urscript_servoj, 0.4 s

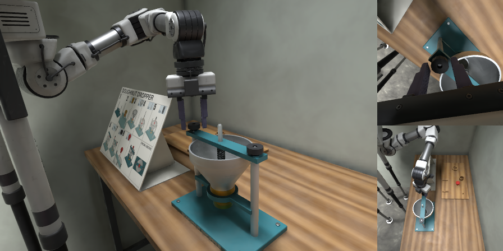R joints 4 112 89 118 70 80 -161, 418 -385 223, -1 0 -100, 65 -76 0, 40. Torso joints 656. Base. Camera -11 -739 399, 72 62 -31, 63 -77 -8
servoj([0.0700, 1.9570, 1.5566, 2.0519, 1.2134, 1.4020, -2.8060])
rq_move(163)
set_torso([0.656])
set_base([0.000, 0.000, 0.0000])

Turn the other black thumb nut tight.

servoj([0.0704, 1.9564, 1.5576, 2.0512, 1.2141, 1.4020, -2.8040])
rq_move(255)
